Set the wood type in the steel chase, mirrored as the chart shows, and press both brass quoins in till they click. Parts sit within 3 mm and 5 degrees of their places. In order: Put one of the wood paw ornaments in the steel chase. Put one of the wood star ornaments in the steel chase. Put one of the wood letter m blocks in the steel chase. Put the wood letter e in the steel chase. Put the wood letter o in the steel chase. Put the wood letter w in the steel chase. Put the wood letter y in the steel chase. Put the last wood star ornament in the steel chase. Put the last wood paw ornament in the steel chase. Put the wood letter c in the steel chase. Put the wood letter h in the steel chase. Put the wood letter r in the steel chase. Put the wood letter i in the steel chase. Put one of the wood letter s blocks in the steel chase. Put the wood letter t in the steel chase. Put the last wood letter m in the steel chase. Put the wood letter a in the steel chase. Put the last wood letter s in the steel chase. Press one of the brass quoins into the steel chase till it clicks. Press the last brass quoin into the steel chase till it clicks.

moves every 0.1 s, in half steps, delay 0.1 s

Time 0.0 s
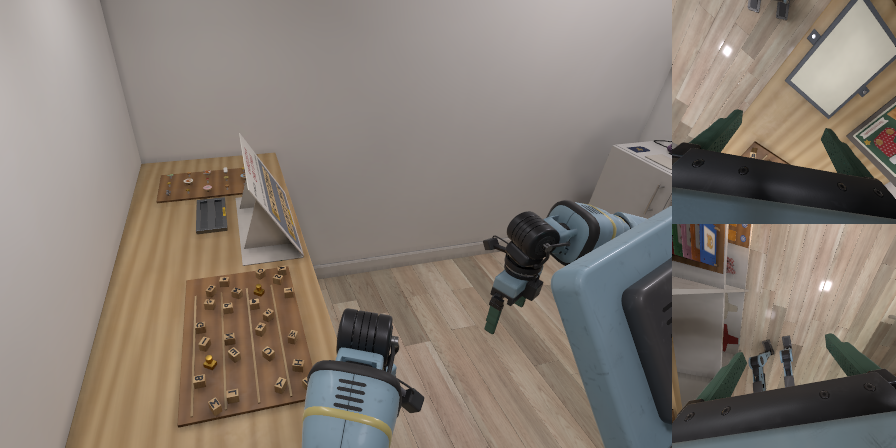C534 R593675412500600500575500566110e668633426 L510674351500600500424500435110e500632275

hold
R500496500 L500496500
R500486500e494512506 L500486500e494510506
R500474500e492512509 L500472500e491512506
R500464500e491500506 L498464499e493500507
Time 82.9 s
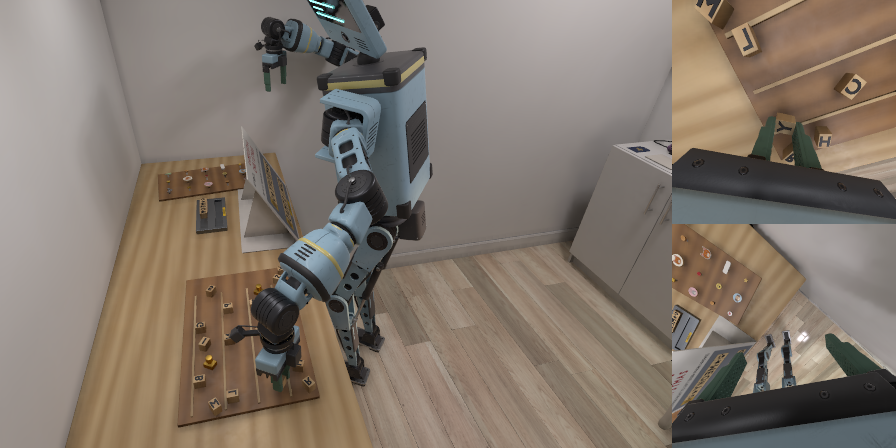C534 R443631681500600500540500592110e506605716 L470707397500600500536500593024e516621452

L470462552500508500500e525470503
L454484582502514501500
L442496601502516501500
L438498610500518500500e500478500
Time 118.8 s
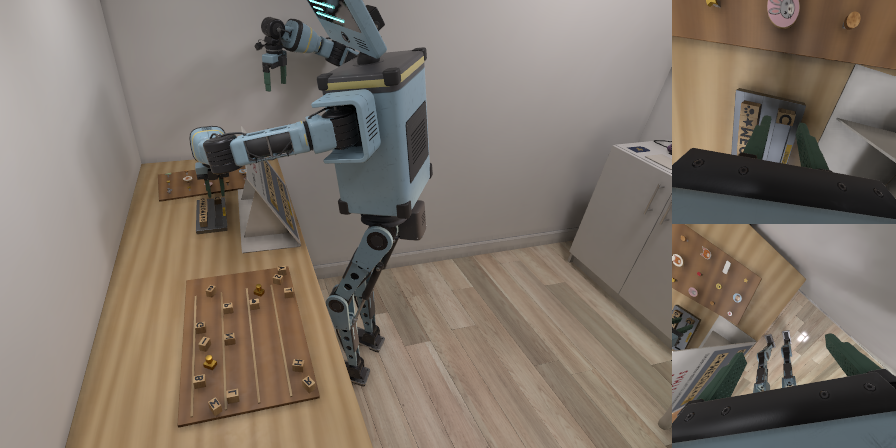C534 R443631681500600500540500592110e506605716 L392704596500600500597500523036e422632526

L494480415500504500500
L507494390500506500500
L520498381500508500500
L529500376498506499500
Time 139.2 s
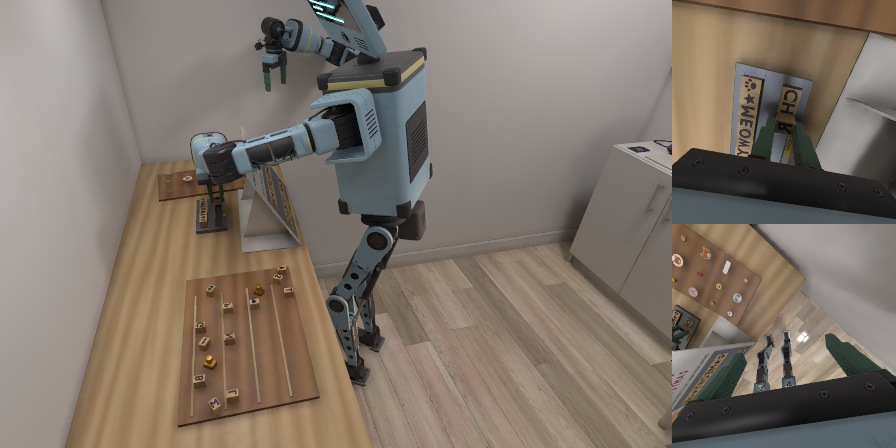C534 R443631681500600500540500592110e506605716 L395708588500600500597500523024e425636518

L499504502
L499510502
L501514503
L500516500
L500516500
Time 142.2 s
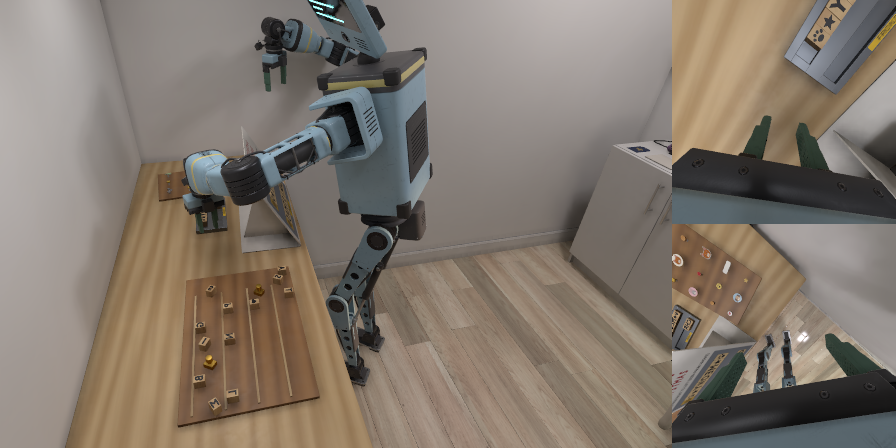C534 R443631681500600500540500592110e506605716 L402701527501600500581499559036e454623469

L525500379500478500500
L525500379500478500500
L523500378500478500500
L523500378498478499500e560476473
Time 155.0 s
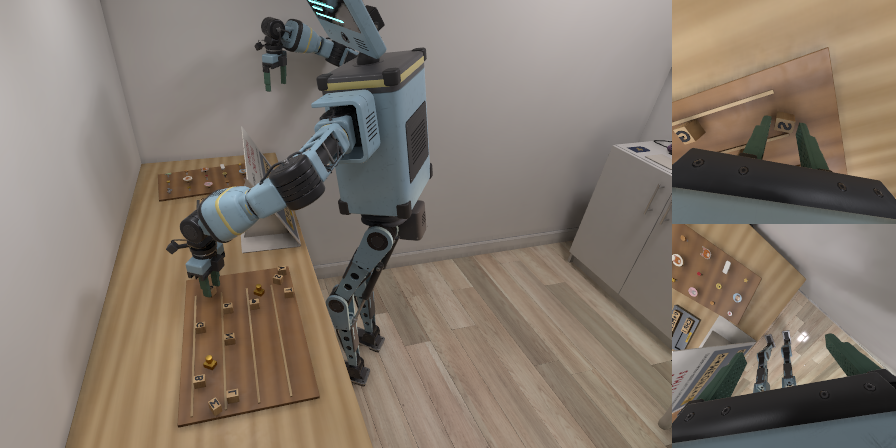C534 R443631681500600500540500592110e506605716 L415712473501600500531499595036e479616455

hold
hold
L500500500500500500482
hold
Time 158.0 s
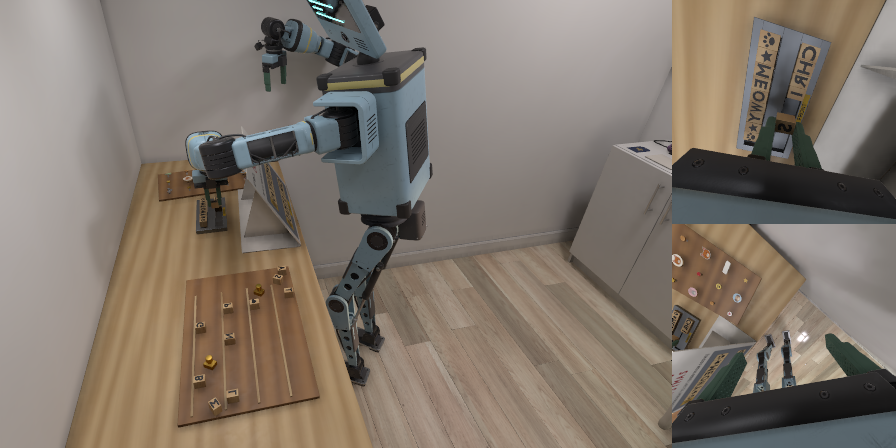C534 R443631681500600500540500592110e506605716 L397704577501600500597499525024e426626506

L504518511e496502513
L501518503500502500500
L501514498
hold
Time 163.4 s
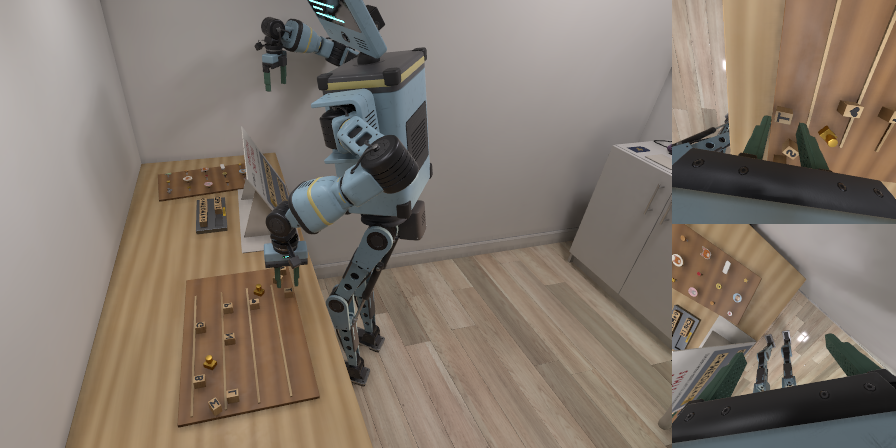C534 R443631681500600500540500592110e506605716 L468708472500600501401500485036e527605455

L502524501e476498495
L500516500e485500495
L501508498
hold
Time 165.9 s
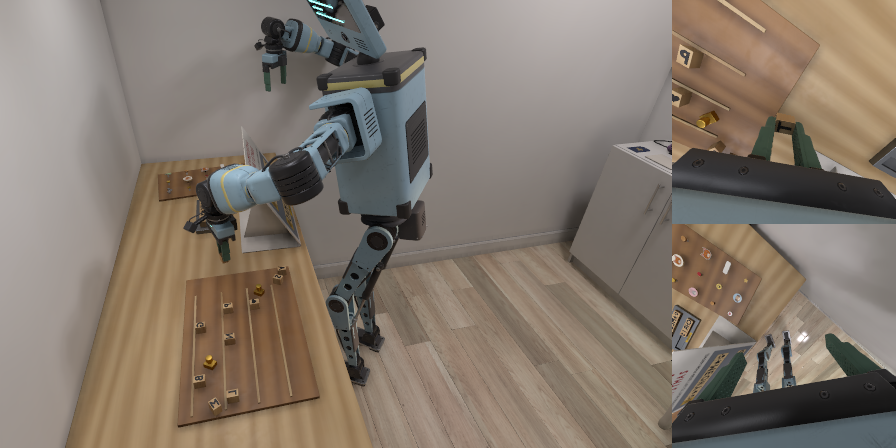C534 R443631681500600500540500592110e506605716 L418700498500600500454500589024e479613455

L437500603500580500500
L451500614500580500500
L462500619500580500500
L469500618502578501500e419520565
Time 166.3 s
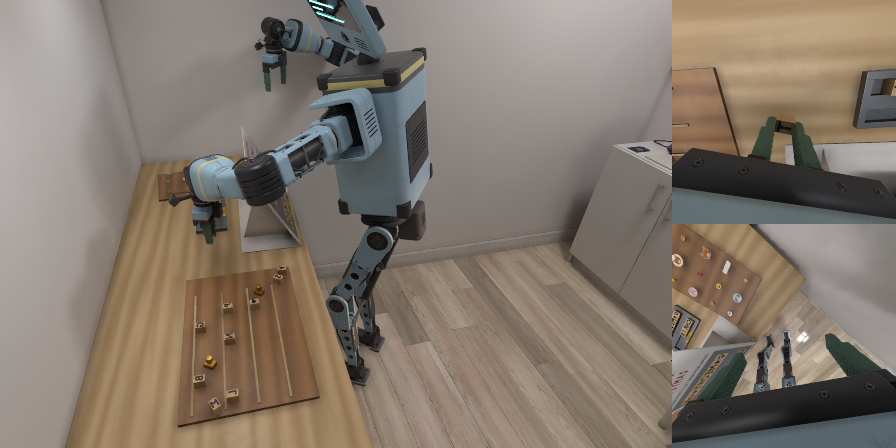C534 R443631681500600500540500592110e506605716 L404700525501600500522500598024e453622469

L473500620502578501500e423518572
L472500622502578501500e426520580
L473506620500578500500e431520589
L473508620500578500500
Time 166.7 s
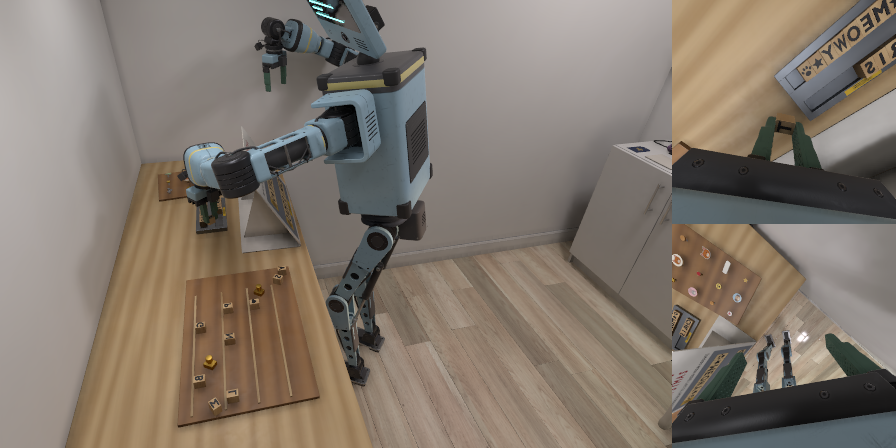C534 R443631681500600500540500592110e506605716 L398700552501600500573499568024e436627487

L487514614502574501500
L503522599502564501500
L508520566501542503500
L506516534500522500500
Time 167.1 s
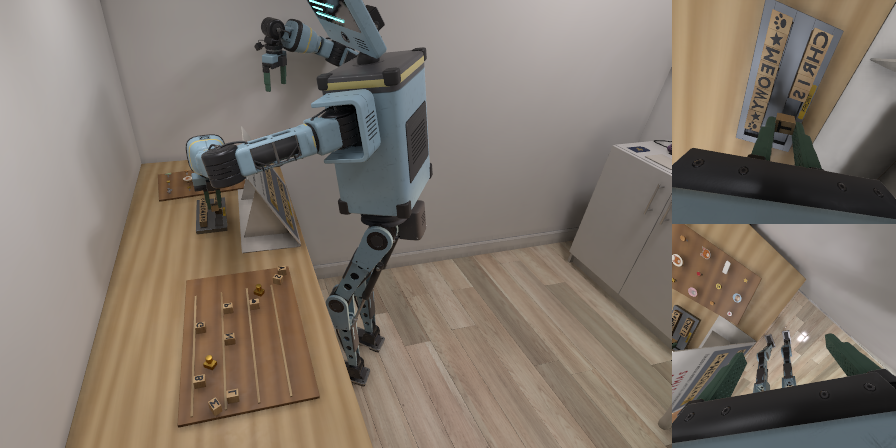C534 R443631681500600500540500592110e506605716 L398704573500600500596500527024e428631504

L504518511500508500500
L502520501
L501514498
L500504500
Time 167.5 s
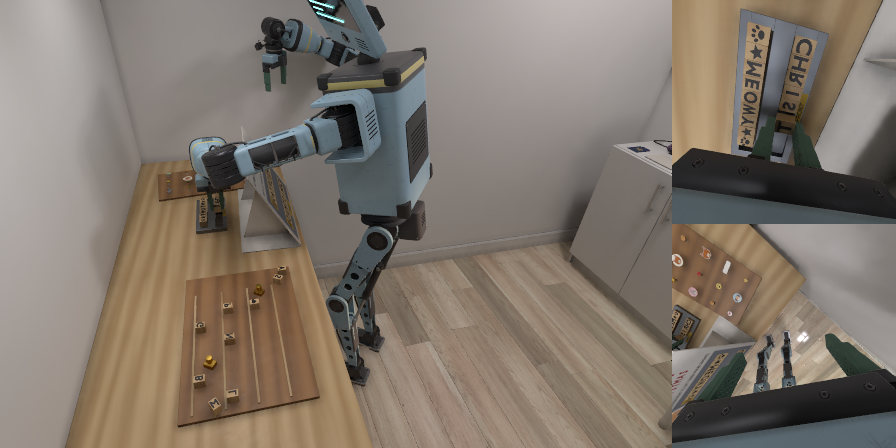C534 R443631681500600500540500592110e506605716 L398708575500600500597500524024e428632505

hold
hold
L501504503500502500500
L500512504
L501516503
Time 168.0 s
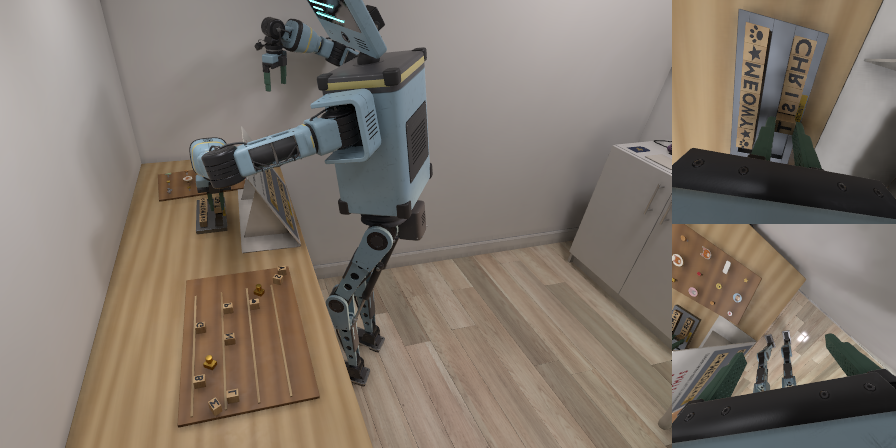C534 R443631681500600500540500592110e506605716 L398709575500600500597500523024e427633506

L501518503
L499516502
L499512502
L499506502
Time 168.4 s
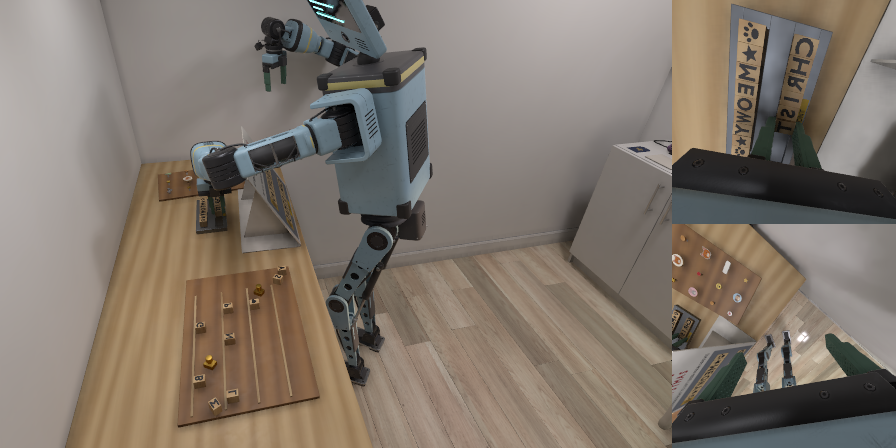C534 R443631681500600500540500592110e506605716 L398712576500600500597500523024e427634507

hold
hold
L499502502500500500512
hold
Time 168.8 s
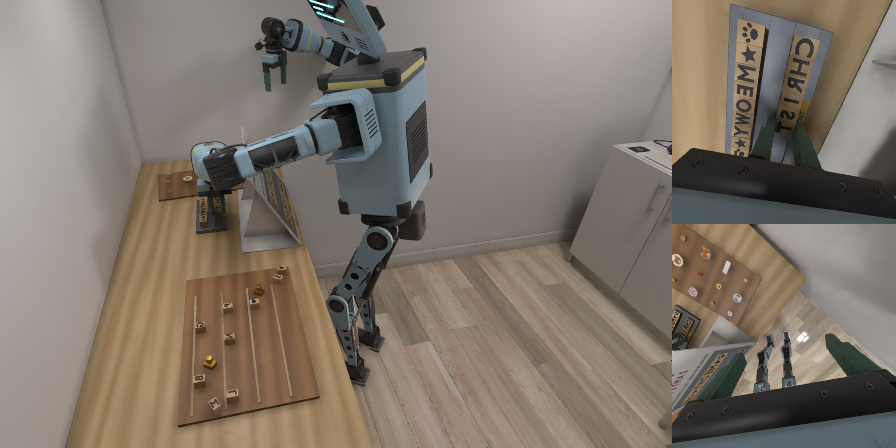C534 R443631681500600500540500592110e506605716 L398712576500600500597500523026e427635507

L500500500
hold
L500496500
L500488500
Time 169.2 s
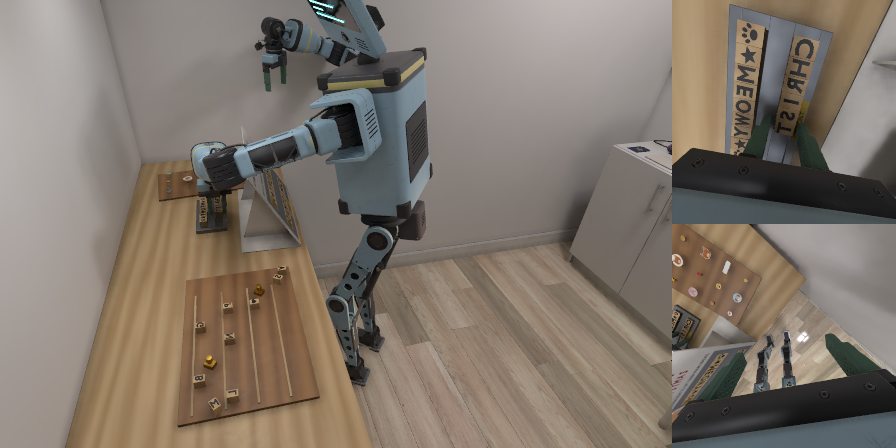C534 R443631681500600500540500592110e506605716 L398712576500600500597500523036e427635507

L500468496
L502440492
L509438469501506498500
L517456428501512498500
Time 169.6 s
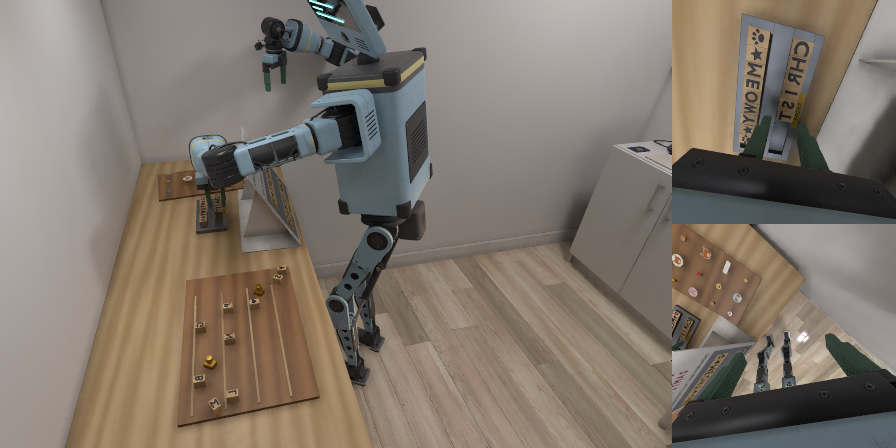C534 R443631681500600500540500592110e506605716 L399702573500600500598500521036e428630502

L524478400500516500500e543472412
L526492391500516500500e552474410
L526498386500516500500
L528502387499516497500
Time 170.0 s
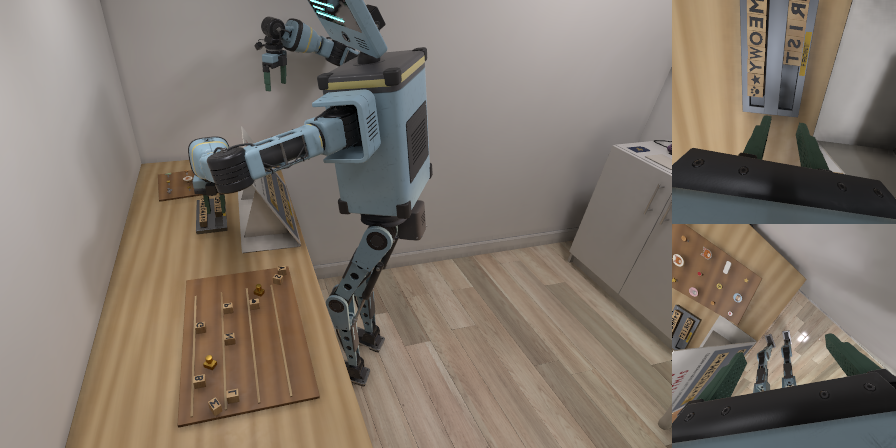C534 R443631681500600500540500592110e506605716 L404699549500600501600500509036e440625482

L527500389499516497500
L528500387500516500500
L530500388500516500500
L532500389498516499500
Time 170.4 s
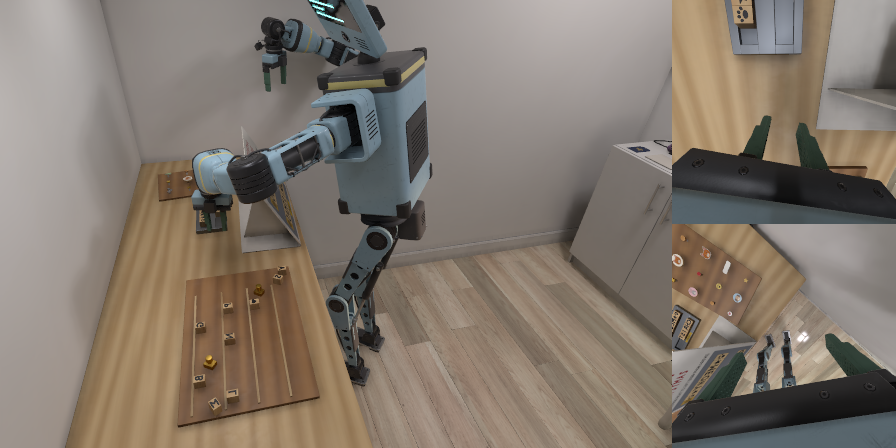C534 R443631681500600500540500592110e506605716 L410699524500600501600500496036e457620466

L534500392500516500500
L543500392500516500500
L549500395498516499500e589476463
L550500396498516499500e590478470
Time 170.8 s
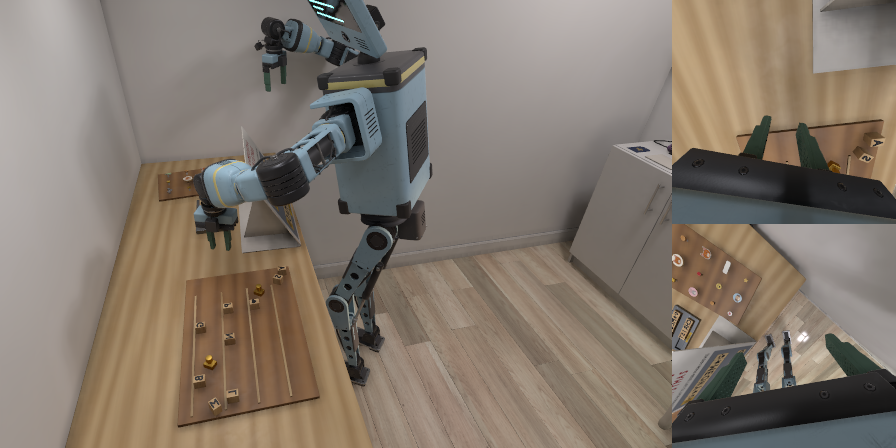C534 R443631681500600500540500592110e506605716 L419699500500600500599500484036e477614456

L552500396501516498500e589476476
L551498398500516500500e586476484
L552500396500516500500e580476490
L552500396501516498500e573478495
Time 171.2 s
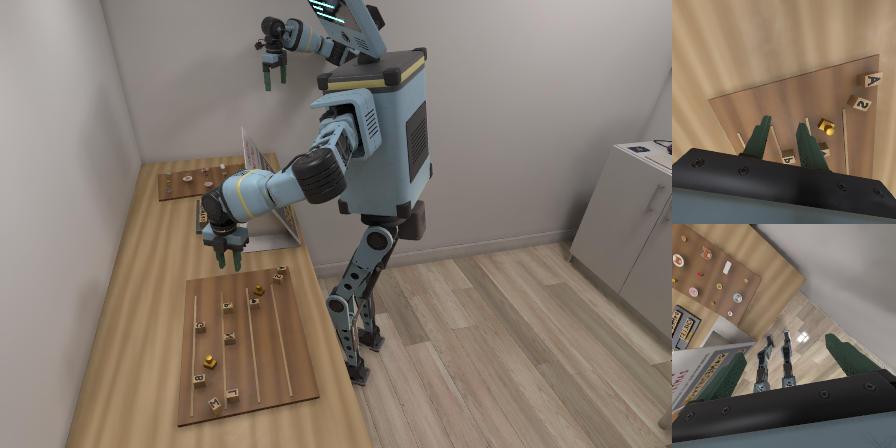C534 R443631681500600500540500592110e506605716 L429699480500600501596500473036e492610452

L551498396498516499500e567482499
L550500396498516499500e560486500
L550500396500518500500e552490503
L552500396500518500500e547494505
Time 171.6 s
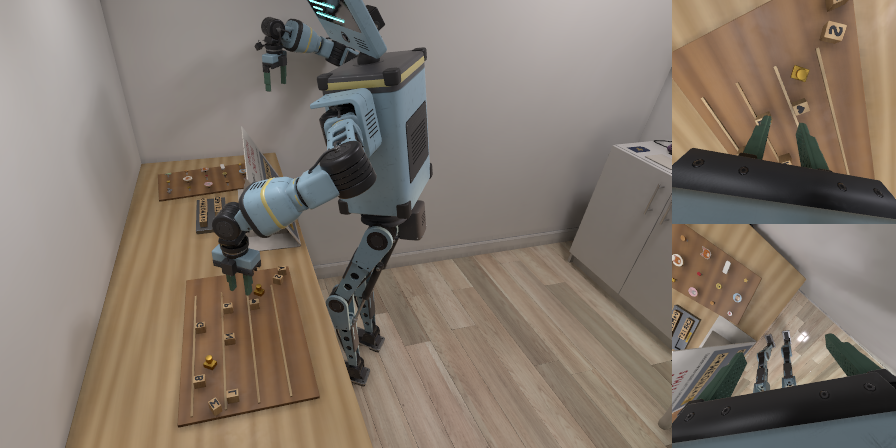C534 R443631681500600500540500592110e506605716 L442699453500600501592500460036e510606452

L552500396500516500500e540500504
L551498396500516500500e534504503
L552500396498516499500e526510501
L552502396498516499500e519516502
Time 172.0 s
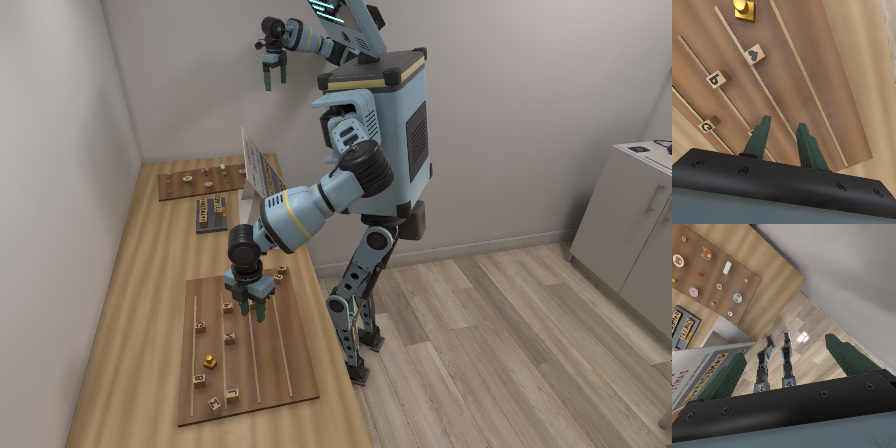C534 R443631681500600500540500592110e506605716 L453699430500600500586500449036e518607453

L550500402500516500500e511518501
L543500416500514500500e503518499
L530500437498510499500e501516498
L517500464498506499500
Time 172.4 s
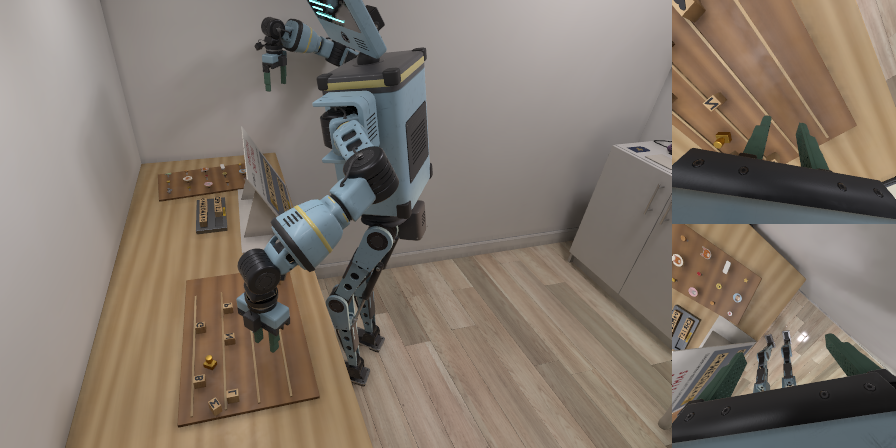C534 R443631681500600500540500592110e506605716 L462699411500600501581500441036e519611453

L508500484
hold
hold
hold
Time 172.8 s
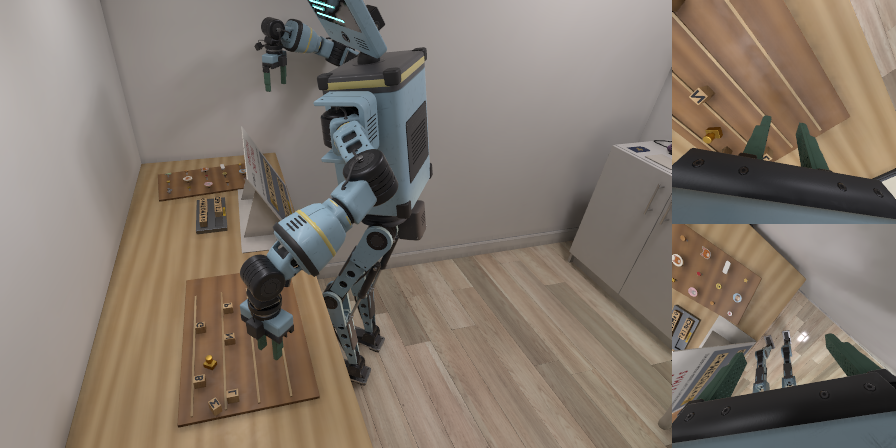C534 R443631681500600500540500592110e506605716 L463699409500600500580500440036e519611453

hold
B498502498
B494506494
B487513487
B481520481
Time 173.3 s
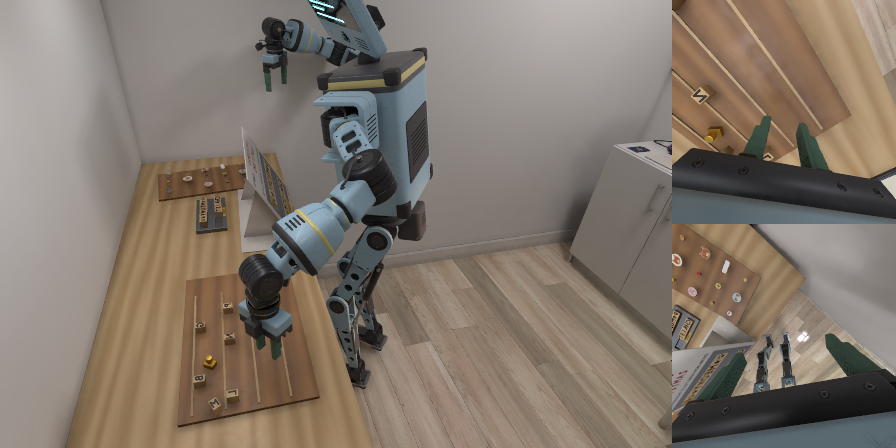C534 R445631680500600499541500591110e510605713 L462699408500600500579500439036e518611449

B475526475
B471531471
B469534469
B468534468
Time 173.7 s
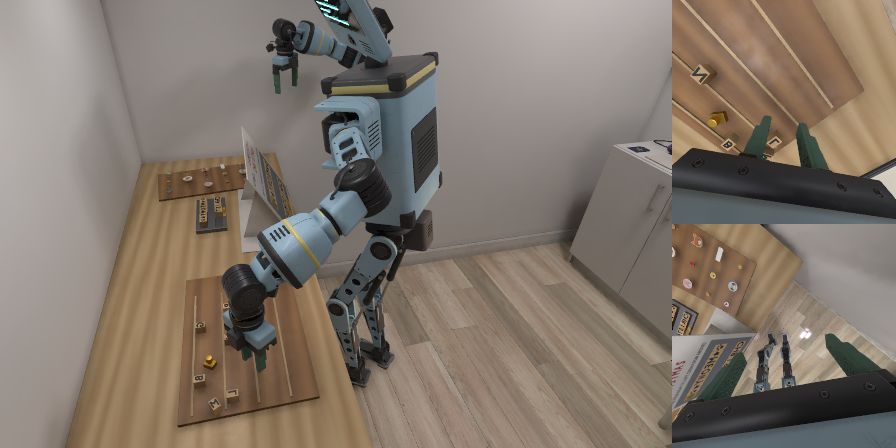C534 R458631671500600500548500588110e526605697 L453699398500600500574500433036e511611434

B469533468
B471531470
B475527474
B479522478
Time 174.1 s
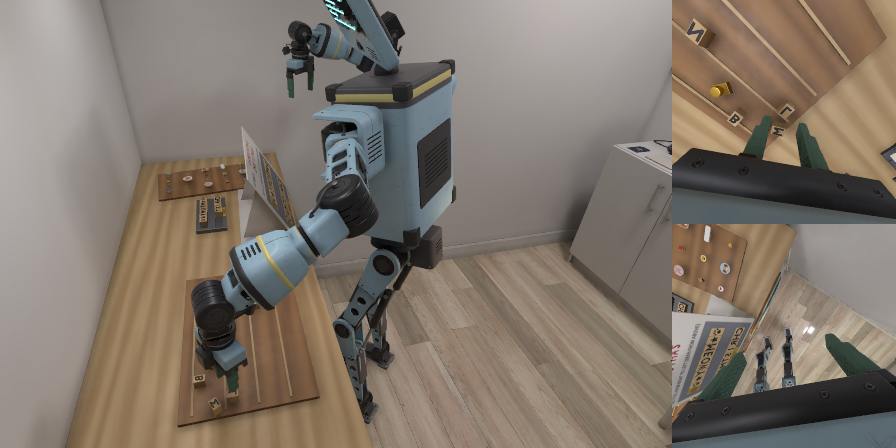C534 R472631658500600500556500583110e542605680 L441699388500600500567500426036e503611419

B484517484
B491510491
hold
hold
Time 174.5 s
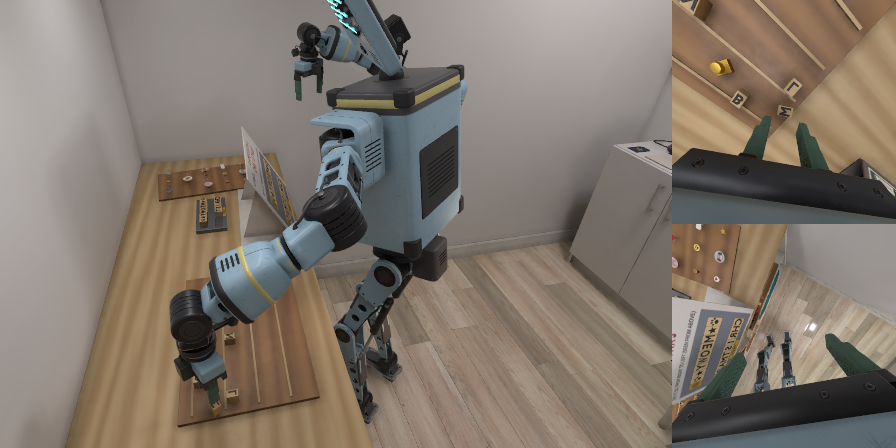C534 R477631652500600500560500580110e547605673 L435700383500600500564500423036e499611413

hold
hold
hold
hold
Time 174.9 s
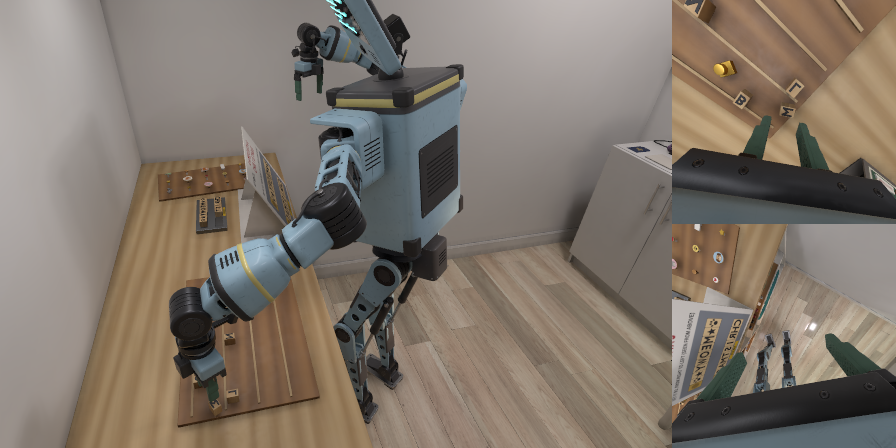C534 R477631654500600500560500580110e547605673 L435699385500600500564500423036e499611414

hold
hold
L504522501
L507546497500498500500
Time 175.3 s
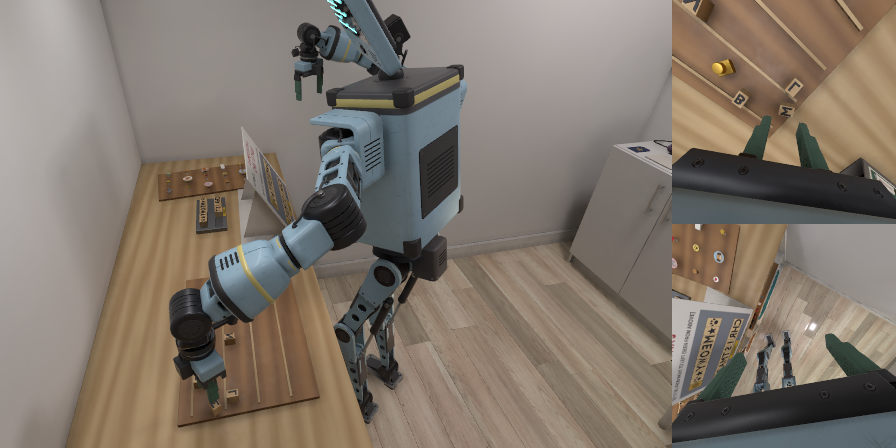C534 R477631653500600500560500580110e547605673 L435699384500600500564500423036e499611414

L504554499
L502550500
L500534500
L500516500
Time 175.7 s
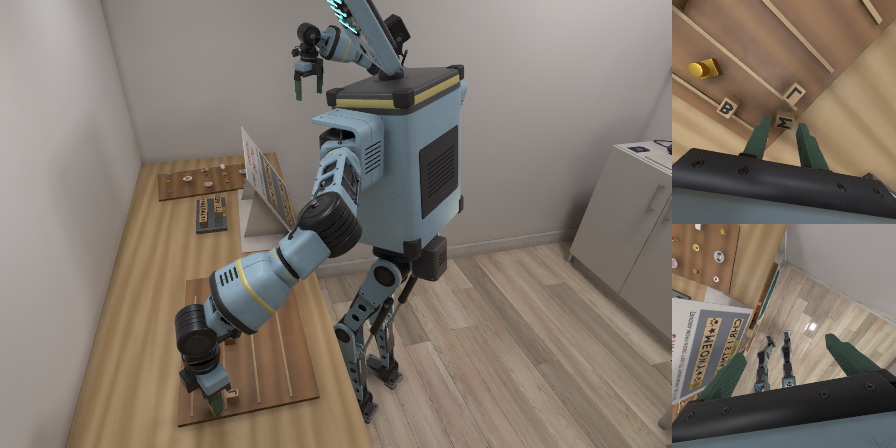C534 R477631653500600500560500580110e547605673 L436711384500600500565500424036e496617414

hold
hold
L500500500500500500482
hold
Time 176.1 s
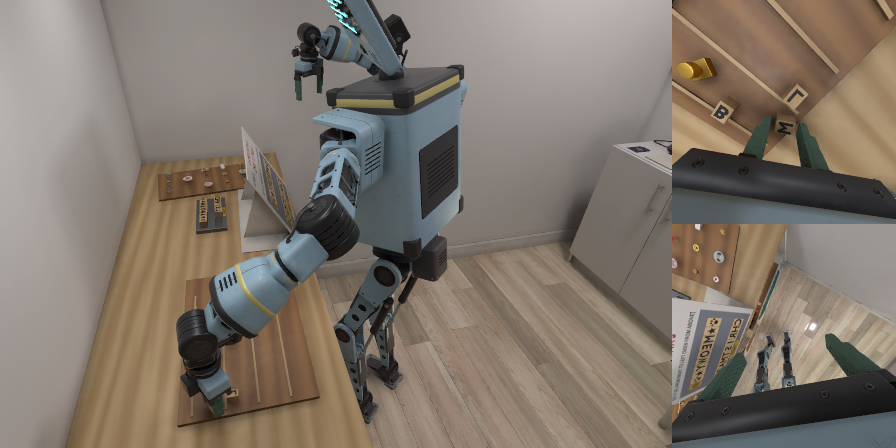C534 R477631653500600500560500580110e547605673 L436712384500600500565500424036e496617414

hold
hold
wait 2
L500482500
L500464502
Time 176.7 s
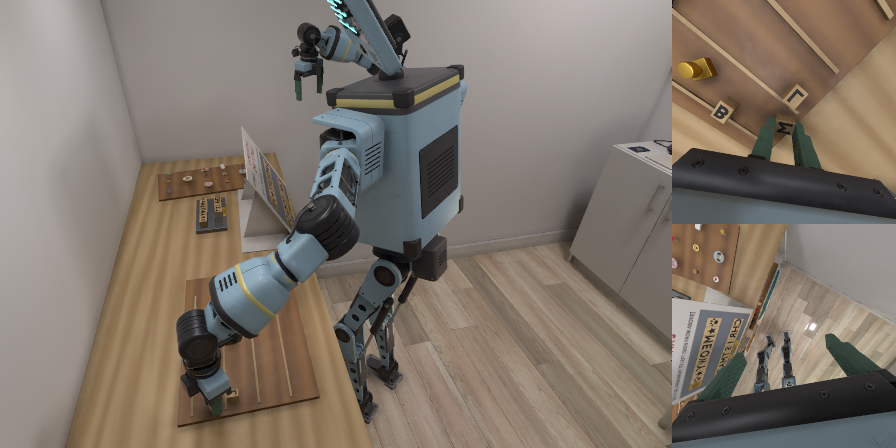C534 R477631653500600500560500580110e547605673 L436711384500600500565500424024e496616414

L498450510500498500500e519476498
L494446525500496500500
L485462558500490500500
L477484591500484500500
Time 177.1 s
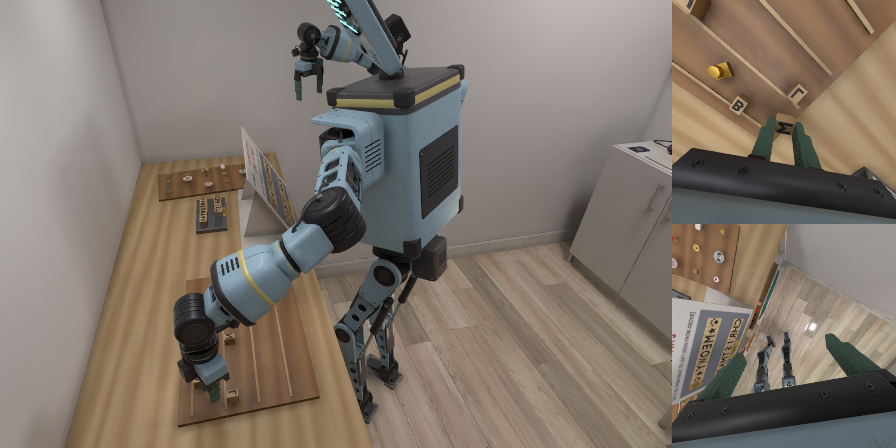C534 R477631653500600500560500580110e547605673 L435701388500600500567500426024e500610414

L472496615500482500500e491476504
L470500624500480500500e481484504
L469500628502478500500e470490504
L469500628502478500500e462494504
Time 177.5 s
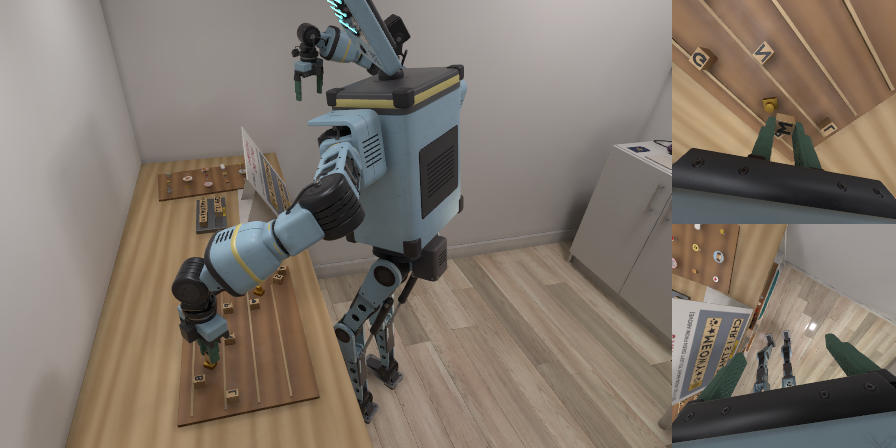C534 R477631653500600500560500580110e547605673 L429700414500600499577499436024e496605415

L469502628500478500500e452500506
L469502628500476500500e445508508
L471500629502476500500e438514513
L471502629502478500500e429520517
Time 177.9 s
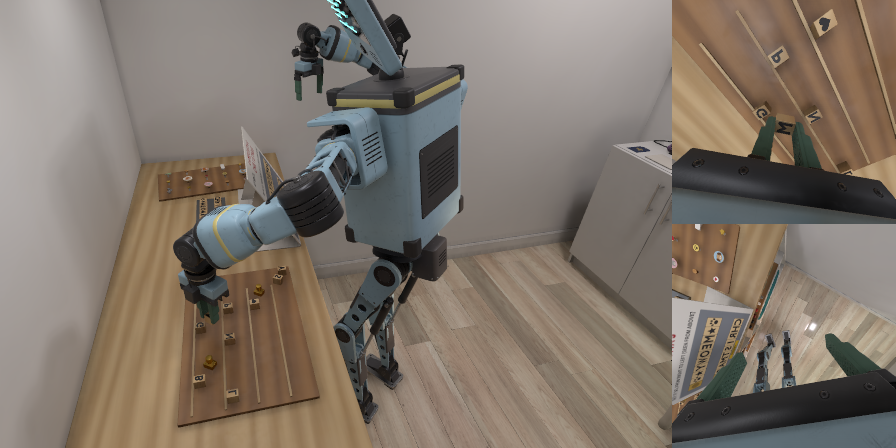C534 R477631653500600500560500580110e547605673 L423700443500600499587499450024e483607417

L470502626500478500500e421524521
L469500630502478502500e415528530
L471502629502478500500e414530538
L469500628500478500500
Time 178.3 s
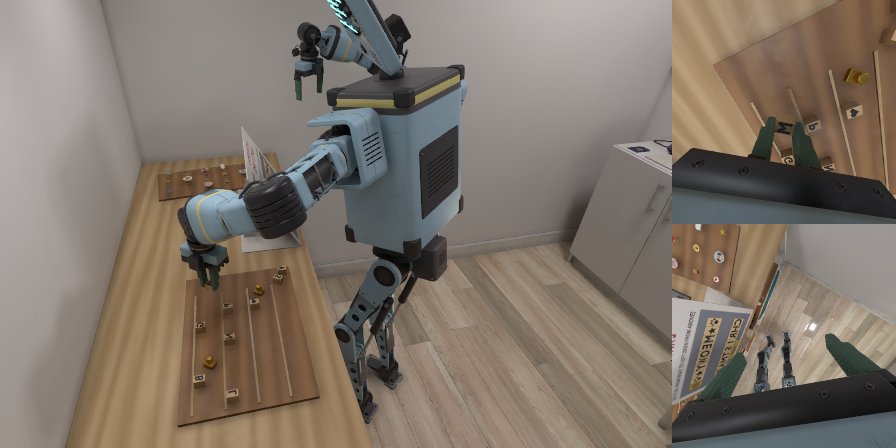C534 R477631653500600500560500580110e547605673 L417700471500600500594500465024e464613423

L469500630500476500500
L469500628502476500500
L469502628502478502500
L469502628500478502500
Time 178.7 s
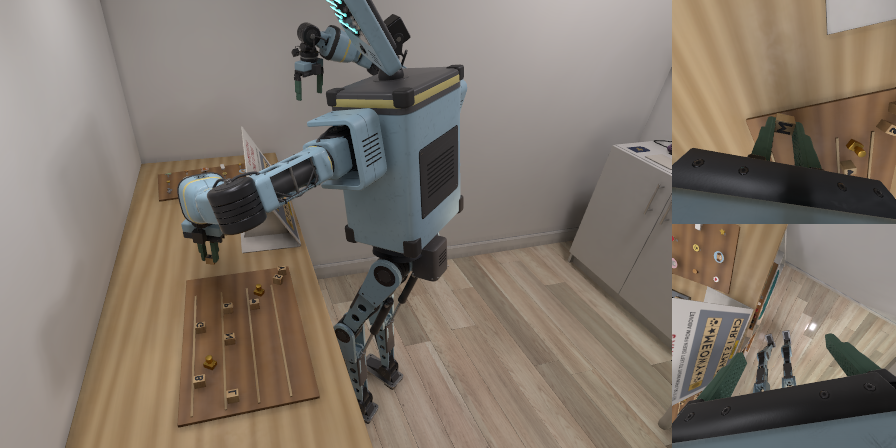C534 R477631653500600500560500580110e547605673 L410700500500600500598500482024e444620438

L471500629500478500500
L471500629502478500500e431520606
L469500628502478500500e441516608
L469500630500478502500e447516617
